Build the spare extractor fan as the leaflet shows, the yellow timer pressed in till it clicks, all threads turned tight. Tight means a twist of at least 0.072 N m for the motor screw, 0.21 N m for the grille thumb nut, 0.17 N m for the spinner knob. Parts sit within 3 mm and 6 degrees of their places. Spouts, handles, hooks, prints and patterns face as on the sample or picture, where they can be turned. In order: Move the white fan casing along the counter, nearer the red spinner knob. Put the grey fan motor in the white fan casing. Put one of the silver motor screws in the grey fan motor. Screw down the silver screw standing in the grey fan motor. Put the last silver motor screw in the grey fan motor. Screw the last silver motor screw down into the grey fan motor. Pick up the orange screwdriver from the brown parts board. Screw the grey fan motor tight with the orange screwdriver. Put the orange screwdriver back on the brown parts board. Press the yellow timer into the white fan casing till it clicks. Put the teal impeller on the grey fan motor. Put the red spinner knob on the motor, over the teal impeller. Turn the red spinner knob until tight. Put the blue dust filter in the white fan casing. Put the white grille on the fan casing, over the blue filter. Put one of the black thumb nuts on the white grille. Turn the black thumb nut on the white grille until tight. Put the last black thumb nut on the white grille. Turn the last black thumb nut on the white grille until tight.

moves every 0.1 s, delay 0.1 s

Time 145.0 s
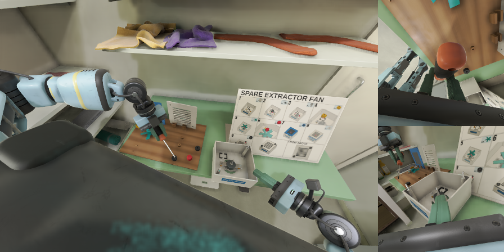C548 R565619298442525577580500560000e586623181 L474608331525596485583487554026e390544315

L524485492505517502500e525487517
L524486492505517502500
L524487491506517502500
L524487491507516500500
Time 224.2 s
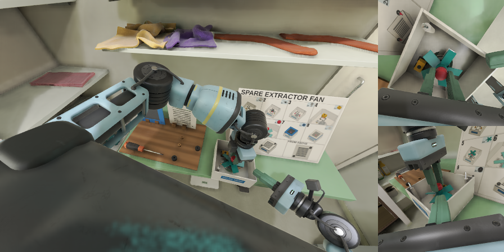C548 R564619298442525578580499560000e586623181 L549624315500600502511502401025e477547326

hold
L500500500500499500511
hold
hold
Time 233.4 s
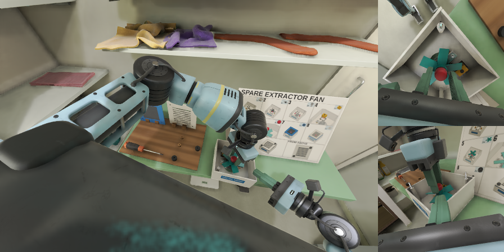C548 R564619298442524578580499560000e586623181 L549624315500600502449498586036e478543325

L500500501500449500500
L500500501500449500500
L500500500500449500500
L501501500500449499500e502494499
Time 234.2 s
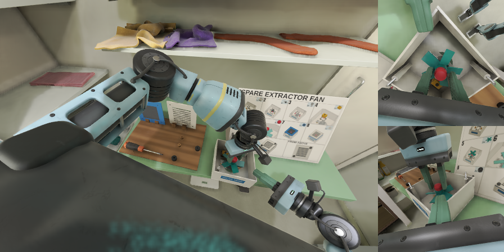C548 R564619298442524578580499560000e586623180 L549624315501600503413502451036e479539324

L500500500499468500500
L501500501500482500500
L501501500500494500500
hold
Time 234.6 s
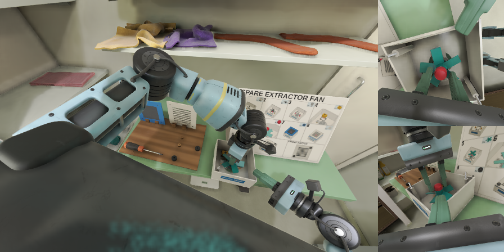C548 R564619298442524578580499560000e586623180 L549624315501600502439502421036e479539324

L500500500500500500482
hold
hold
hold
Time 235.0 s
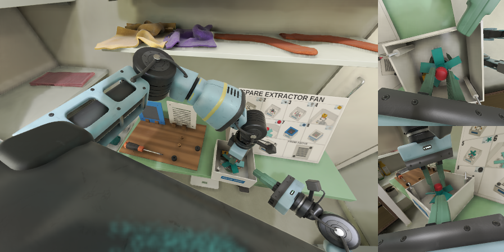C548 R564619298442524578580499560000e586623180 L549624315501600502439502421024e479539324

L500500500500503500500
L500500500500513500500
L500500500500526501490
L500500500500538501500
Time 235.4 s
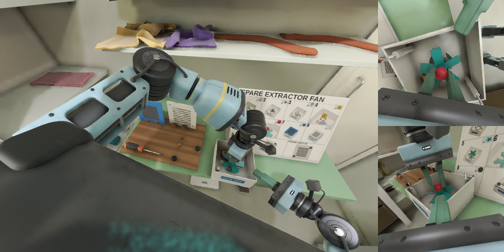C548 R564619298442524578580499560000e586623180 L549624315501600502424502435024e479539324

L500500500500546500500
L500500500500550500500e500502500
L500500500500551501500
L500500500500551501500
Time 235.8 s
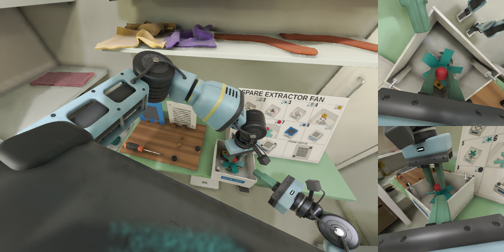C548 R564619298442525578580499560000e586623181 L549624315501600502400501503024e479541325

L500500500500551500500
L500500500501551500500
L500500500501551500500
L500500500501551500500
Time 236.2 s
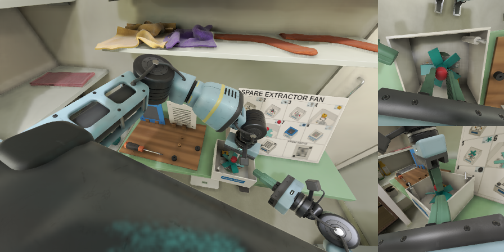C548 R564619298442524578580499560000e586623180 L549624315501600502424500565024e478543325

L500500500501550501500
L500500501501550501500e501499499
L500500501501551500500
L500500501501551500500
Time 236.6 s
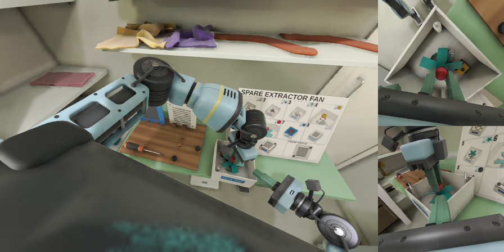C548 R564619298442524578580499560000e586623181 L549624315500600501491499600024e478544326

L500500501501551500500
L500500501501551500500
L500500501501551500500
L500500501501551500500
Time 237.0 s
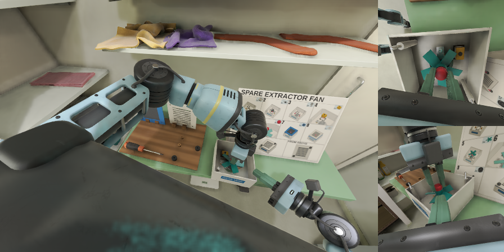C548 R564619298442524578580499560000e586623181 L549624315500600501571499571024e478546326

L500500501501551500500e500498500
L500500501501550500500
L500500501501550499500
L501500501500551500500
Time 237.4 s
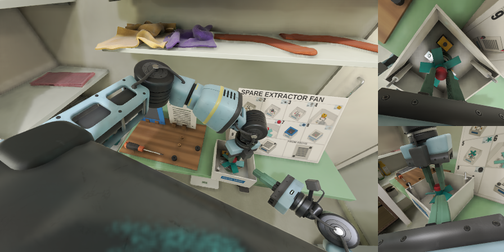C548 R564619298442524578580499560000e586623181 L549624315500600502599500511024e477546326

L501500501500550500500
L500500501500543500500
L499500500500534500500
L499500500500520500500
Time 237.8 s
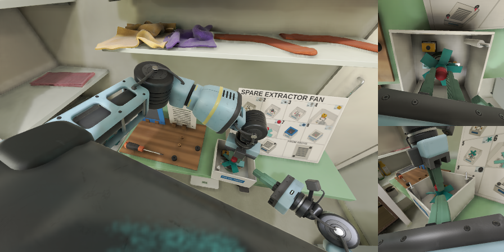C548 R564619298442524578580500560000e586623181 L549624316501600503582501443024e477547326

hold
hold
R502503501 L499500499500503501510
R502501500 L499498499
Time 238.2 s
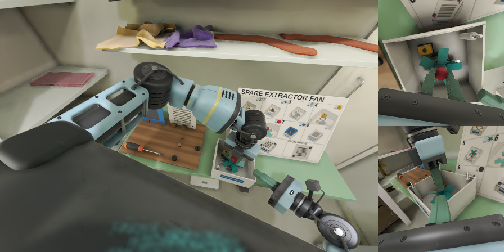C548 R564619298442525577580500560000e586623181 L549624316501600503579501439024e477547326

R504498499 L499489500
R505495496 L498480501499499500500
R509494490 L490480504496494499500e484487506
R511498486 L481485507493490497500
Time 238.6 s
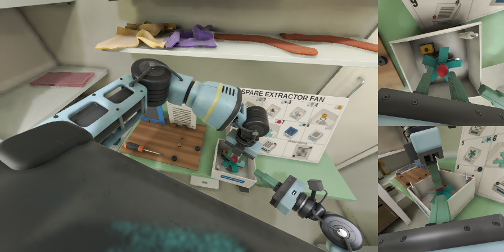C548 R566618296442526577580500560000e587622179 L548618316501600501579500439034e473543327

R512499485 L476491510491487497500
R511500486 L473494511491485497503
R509501490 L473495511490484496500
R506501494 L473495510490485496500
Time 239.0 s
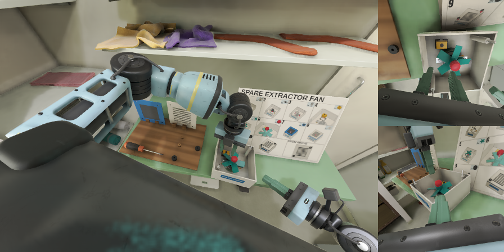C548 R571617290442526577580500560000e589619173 L537614320507599490590489457037e456543332

R502501497 L472495511490485497500
L472494512490484497500
L471494512491484497500e458502500
L470495512491485497500e458501498
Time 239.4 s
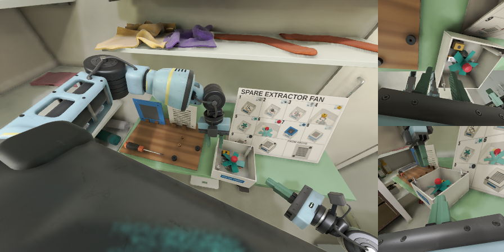C548 R572618289442526577580500560000e590619172 L524612325518596478596478482037e438545333

L469494513490485497500
L468495513490485497500
L467494514491484497500
L467494514491484497500
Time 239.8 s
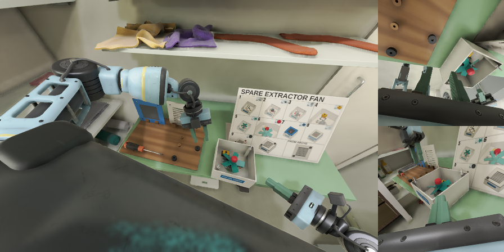C548 R572617289442526577580500560000e590619172 L510609330529591470596472508037e418547330

L467494514491484497500
L467494514491485497500
L466493515491485498500e466500483
L465493516491484498500e468498482
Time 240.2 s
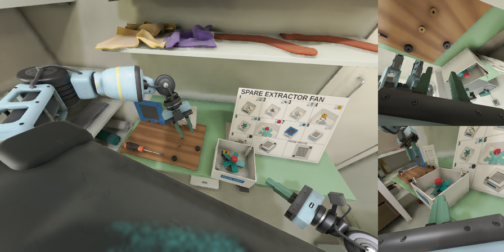C548 R572617289442526577580500560000e590619172 L495606336542584466589470535037e402548323

L465493517491484497500e469500481
L464494517490484497500e472502481
L464492518490484498500
L464492518491485498500
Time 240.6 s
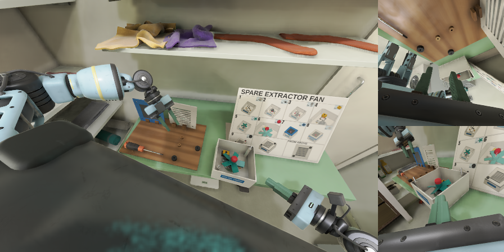C548 R572618289442526577580500560000e590619172 L479603343554577466575473560037e389548314

L464493518491485498500
L464492519491484498500
L465491520490484498500
L465490521490485498500
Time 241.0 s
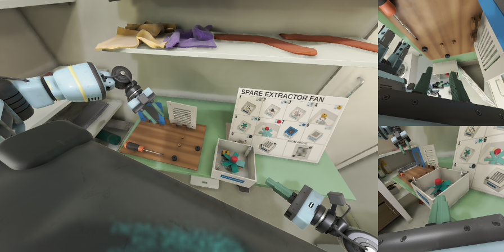C548 R572618289442526577580500560000e590619172 L463599351565570470558481579037e381549307

L464490521490485498500
L464490521490485498500
L466491521491485499500
L469491519491486499500
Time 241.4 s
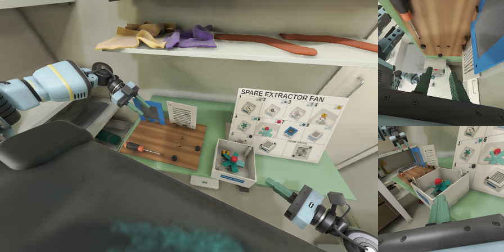C548 R572618289442526577580500560000e590619172 L447594360573563476537492593037e378549303

L477493514493490499500
L486497509496494499500
L494499505
hold
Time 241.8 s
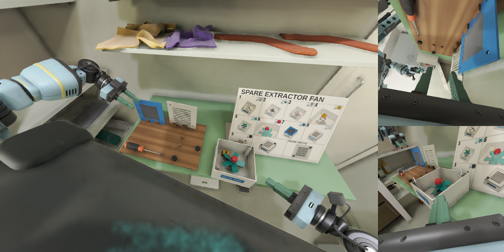C548 R572618289442526577580500560000e590619172 L438592366578560481524500597037e377549303

hold
hold
hold
L501500504
L503501510
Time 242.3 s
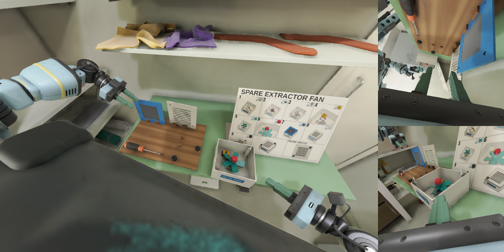C548 R572618289442526577580500560000e590619172 L438592366577560481524500597037e378549303

L505503518500499500500e513498515
L507504525
L508503527500499500500
L509505524500499500500
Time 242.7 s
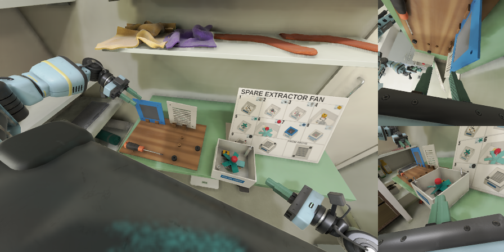C548 R572617289442526577580500560000e590619172 L440593375578560481523500597037e386549312

L510508517
L510510508500499500481
L510511501
L510511498
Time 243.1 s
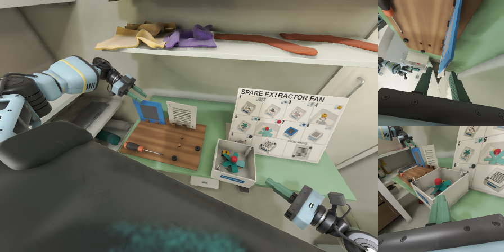C548 R572617289442526577580500560000e589619172 L444596381578560482522500598027e391551316

L507509498
L504506499
hold
hold
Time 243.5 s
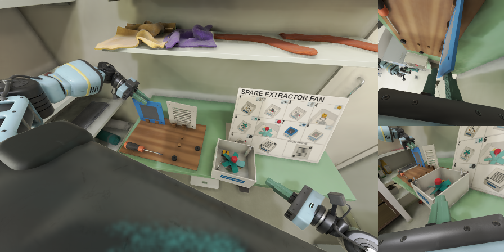C548 R572617289442526577580500560000e590619172 L447599380578560482522500598018e391552316

L500500500500500500482
hold
hold
hold
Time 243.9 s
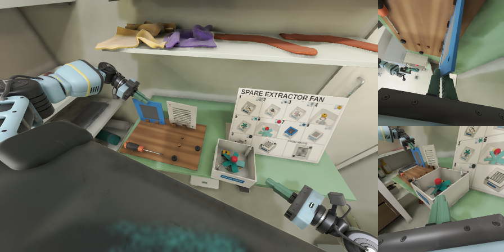C548 R572617289442526577580500560000e590619172 L447599380578560482522500598004e391552316

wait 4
L500498500
L500495500
L500490500
L500486500
